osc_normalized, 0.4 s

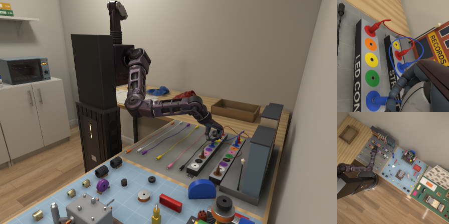R 43 -642 54, -10 -15 -98, 82 -57 0, 0, tips 14 30 91, 16 45 92, 6 36 55, -8 34 49, -18 34 44. Base. Camera -732 -964 490, 75 56 -35, 61 -79 3

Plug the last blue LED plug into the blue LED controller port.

[0.013, 0.010, -0.052, 0.000, 0.000, 0.000, 1.00, 0.002, 0.006, -0.003, 0.003, -0.012, -0.004, 0.000, 0.006, -0.005, 0.000, 0.002, -0.008, 0.000, 0.000, 0.000, 0.000, 0.000, 0.000]
